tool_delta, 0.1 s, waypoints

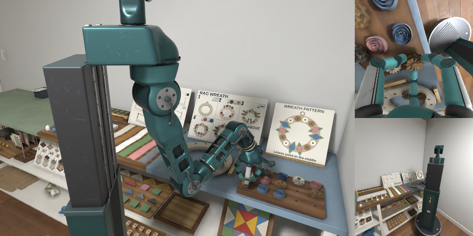R 290 614 833, 0 100 0, -98 0 -19, 37, tips 0 -26 151, 23 13 152, -24 14 152. Base. Camera 1535, 0 38 93, 100 0 0

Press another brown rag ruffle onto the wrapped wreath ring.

R496500464500500500486t500527487i467481479m532482480
